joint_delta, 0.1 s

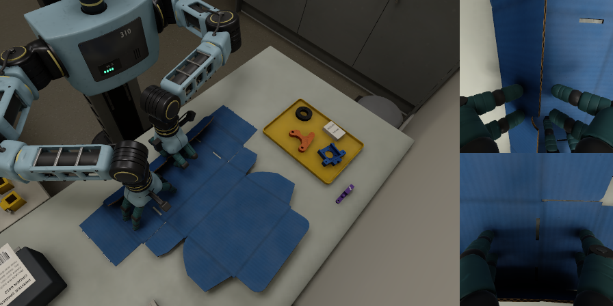R joints 98 42 -91 89 -84 94 -51, 519 -193 14, 1 0 -100, 13 -99 0, 112, tips 19 -66 131, 19 67 131, -19 67 131, -19 -67 131. L joints 102 3 -92 78 -82 90 82, 461 -63 25, 8 0 -100, 99 12 8, 31, tips 19 24 109, 19 -23 108, -19 -22 107, -19 24 109. Torso joints 466. Base. Camera 830 -255 739, -34 38 -86, 68 73 6

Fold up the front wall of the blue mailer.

R491501494500497493498500t499501500i500499500m500498501r500506502 L515511510575506503567502t500500500i500499502m500499503r500500500 T499 B500500500
